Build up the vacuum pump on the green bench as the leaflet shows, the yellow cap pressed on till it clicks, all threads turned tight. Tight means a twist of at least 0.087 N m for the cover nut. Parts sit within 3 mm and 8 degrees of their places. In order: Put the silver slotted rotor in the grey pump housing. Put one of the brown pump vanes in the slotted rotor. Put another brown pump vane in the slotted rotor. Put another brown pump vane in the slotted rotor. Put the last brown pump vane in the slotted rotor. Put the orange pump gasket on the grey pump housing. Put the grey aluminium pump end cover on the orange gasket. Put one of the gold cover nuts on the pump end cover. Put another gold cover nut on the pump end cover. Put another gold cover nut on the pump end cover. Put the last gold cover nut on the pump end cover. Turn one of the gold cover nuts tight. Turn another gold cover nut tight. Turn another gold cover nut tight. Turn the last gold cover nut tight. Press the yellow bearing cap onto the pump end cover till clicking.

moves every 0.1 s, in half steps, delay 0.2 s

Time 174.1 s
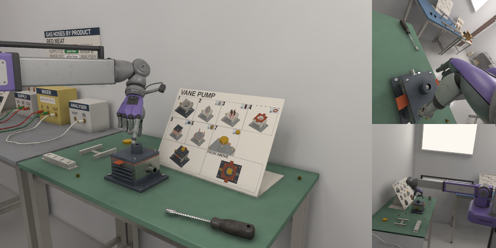C514 R460568475495600500498500400065t515490622i516603619m506536588r491532578l482533570e440517486

B501449499
B501441499
B502436500
B502435500
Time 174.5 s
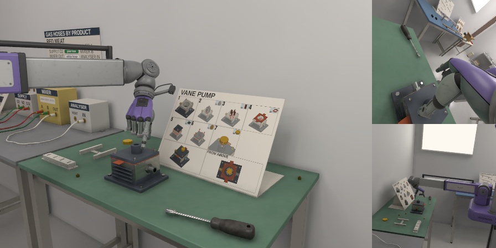C514 R471568464495600500498500400065t515490622i516603619m506537587r491532578l482533570e451517475

B501436499
B501442499
B501449500
B501461500
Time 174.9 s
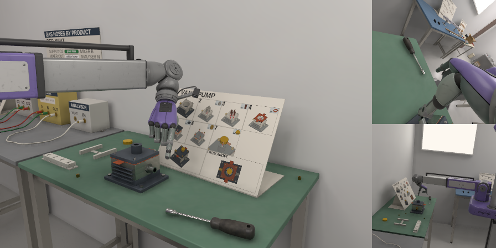C514 R490569446495600500498500400065t515490622i516603619m506537587r491532578l482533570e469517457

B500475500
B500489500
hold
hold
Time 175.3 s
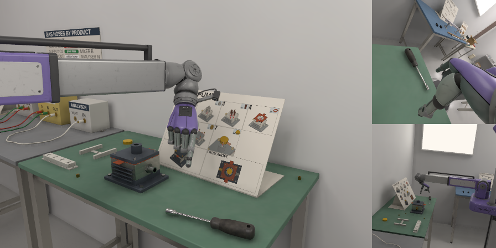C514 R502569433495600500498500400065t515490622i516603619m506537587r491532578l482533570e481517445

hold
hold
R500484498502476500500t500504500i499497501
R496470503502452500500t500507500i499494502
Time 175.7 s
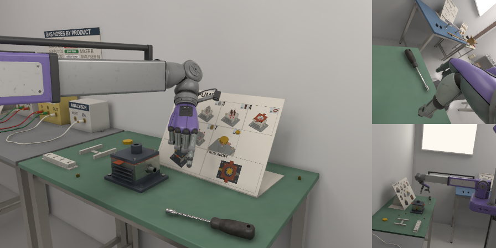C514 R502568433495600500498500400065t515490622i516603619m506537587r491532578l482533570e482517445

R484462527504426499500t500510500i499491503
R469468553504416499500t500511500i500490503
R455482583504414497500t500511500i500490502
R448492599504420497500t500511500i500489502
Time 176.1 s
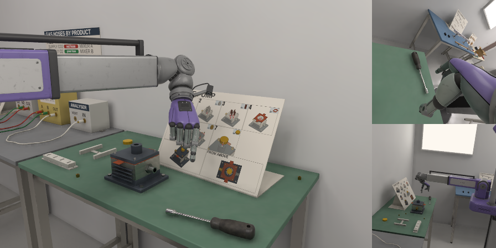C514 R501564435495600500524501403055t515496622i515597620m506537587r491532578l482533570e475513444

R441498610504424497500t500510500i500489501
R441498612504424497500t500508500i500490501
R441498612504424497500t500506500i500490500
R443498609506424497500t500505500i500490500
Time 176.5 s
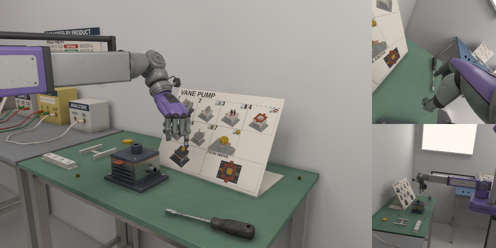C514 R492562452496600499570502429036t515509622i515584623m506537587r491532578l482533570e456511451

R441498610506426499500t500505500
R441498610504426499500t500506500i500494500
R441498612504424499500t500507500i500494500
R441500612504424499500t500507500i500494500
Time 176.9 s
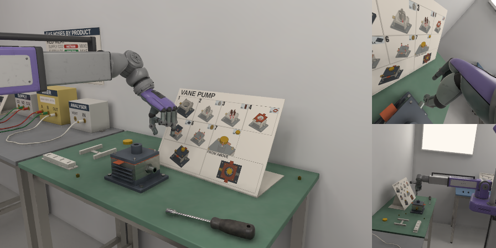C514 R482562474498600499596502471023t515517622i515573623m506537587r491532578l482533570e441511458

R443502609504424499500t500508500
R445510607504426497500t500505500
R451538594504434497500t500505500i500499500
R460568574504448499500t500504499i500495500m500500499
